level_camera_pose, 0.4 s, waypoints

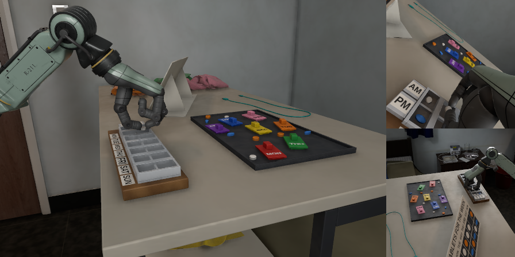R -120 191 636, 0 100 0, 94 0 34, 0, tips 22 41 129, 25 67 131, 8 54 76, -13 52 67. Base. Camera 230, -1 29 96, 100 3 0
R470548409500600500594500534000t500500500i500500500m500500500r500500500 B500500500

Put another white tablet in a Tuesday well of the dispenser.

R470549408500600500595500533002t500499500i500501500r500499500
